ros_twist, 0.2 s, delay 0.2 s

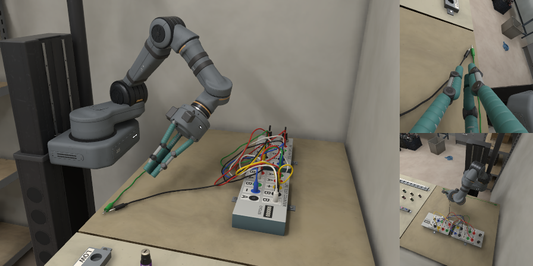R 335 -178 902, -47 -62 -63, -46 -43 78, 14. Base. Camera 668 -973 1340, -23 90 -36, 97 24 1

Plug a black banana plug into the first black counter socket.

twist: {linear: {x: -0.029, y: -0.029, z: -0.039}, angular: {x: -0.07, y: 0.16, z: 0.08}}
gripper: {position: 0.014}
cmd_vel: {linear: {x: 0.000, y: 0.000}, angular: {z: 0.00}}
